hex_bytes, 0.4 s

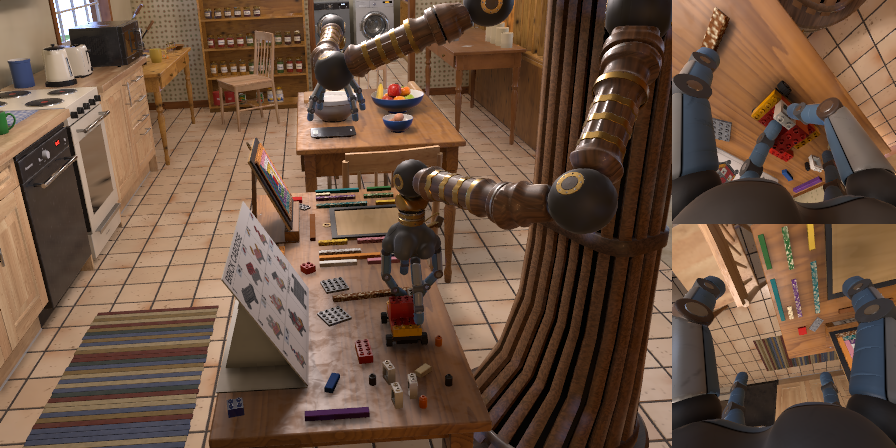R -18 523 2236, 0 100 0, -83 0 -56, 195, tips 0 -110 179, 109 0 179, 0 109 179, -109 0 179. L 145 748 1329, 0 100 0, 100 0 4, 18, tips 0 20 178, 116 0 177, 0 -18 178, -115 0 177. Base. Camera 1598, -2 39 92, 100 4 0

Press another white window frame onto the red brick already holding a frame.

80080080080080080000080080080080080080080080080080080080080180671B800800800E5880080980C93B8007398007F380C6BE80073E800800800
